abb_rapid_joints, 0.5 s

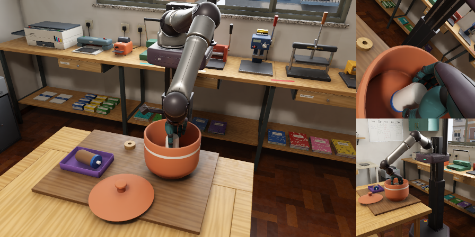R joints -35 76 -35 64 35 88 166, 507 133 143, -1 0 -100, -98 -21 1, 55, tips 15 11 125, 22 81 126, 4 81 126, -13 81 122, -27 83 109. Torso joints 926. Base. Camera 1334 357 717, -85 -21 -49, -26 97 4
MoveAbsJ [-35.4,76.3,-35.3,64.0,34.6,88.5,166.3], vmax, fine, tool0;
g_MoveTo 55.0;
Set_thumb [15.3,11.2,124.7];
Set_index [21.5,81.0,125.6];
Set_middle [3.9,81.4,125.8];
Set_ring [-12.7,81.4,122.0];
Set_little [-27.4,83.5,109.4];
Set_torso [925.8];
Set_base [0.0,0.0,0.0];

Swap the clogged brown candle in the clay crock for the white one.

MoveAbsJ [-49.0,72.4,-36.4,76.0,12.8,67.9,132.5], vmax, fine, tool0;
g_MoveTo 53.4;
Set_thumb [15.1,11.9,124.7];
Set_index [21.5,80.7,125.6];
Set_middle [3.9,81.2,125.8];
Set_ring [-12.6,81.7,122.0];
Set_little [-27.3,83.7,109.3];
Set_base [0.0,-0.2,0.0];
